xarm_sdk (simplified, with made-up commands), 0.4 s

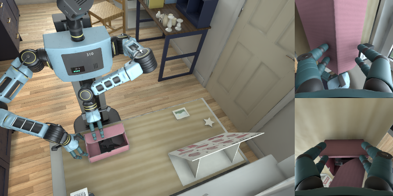R 433 -136 89, 0 35 -94, -100 2 0, 79, tips 19 -48 131, 19 48 131, -19 48 132, -19 -48 132. L 442 -36 207, 48 -1 -88, 88 -1 48, 66, tips 18 38 131, 19 -44 132, -19 -44 132, -19 37 131. Base. Camera 931 -46 1051, -56 31 -77, 40 91 8
right.set_servo_cartesian([433.4, -136.4, 88.9, 179.8, 20.7, -91.3])
right.set_gripper_position(603)
right.move_thumb(18.7, -47.6, 130.7)
right.move_index(18.6, 47.8, 131.4)
right.move_middle(-18.6, 47.9, 131.7)
right.move_ring(-18.6, -48.3, 131.5)
left.set_servo_cartesian([441.7, -36.4, 206.9, 151.6, 0.1, 89.2])
left.set_gripper_position(500)
left.move_thumb(18.3, 38.4, 130.8)
left.move_index(18.6, -43.6, 132.1)
left.move_middle(-18.6, -44.3, 132.3)
left.move_ring(-18.6, 36.9, 131.3)
base.move(0.0, 0.0, 0.0)

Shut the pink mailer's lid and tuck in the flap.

right.set_servo_cartesian([431.5, -134.7, 80.0, 179.8, 19.7, -91.3])
right.set_gripper_position(606)
right.move_thumb(18.7, -47.8, 130.7)
right.move_index(18.6, 47.7, 131.5)
right.move_middle(-18.6, 50.7, 131.8)
right.move_ring(-18.6, -44.6, 131.9)
left.set_servo_cartesian([442.8, -36.1, 206.3, 151.7, 0.1, 89.2])
left.set_gripper_position(448)
left.move_thumb(18.3, 38.0, 130.7)
left.move_index(18.6, -37.8, 130.6)
left.move_middle(-18.6, -36.8, 131.3)
left.move_ring(-18.6, 38.3, 131.0)
base.move(0.0, 0.1, 0.0)
